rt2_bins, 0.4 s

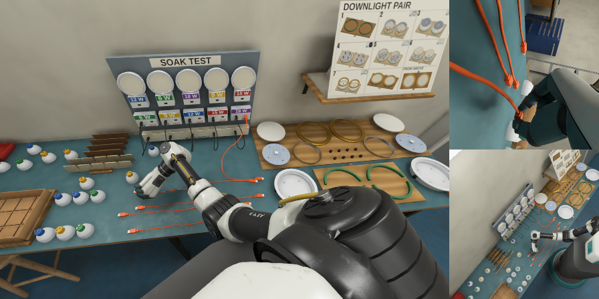R 532 22 47, 57 61 -55, -73 69 0, 2, tips 15 35 124, 16 59 126, 7 44 65, -9 40 57, -21 41 52. Base. Head -36 50. Camera 56 -48 717, 52 -38 -77, -59 -81 0

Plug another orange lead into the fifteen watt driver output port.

0 136 92 192 130 127 95 255 128 129 128 128 128 128 128 129 127 127 129 127 128 129 127 128 128 128 128 128
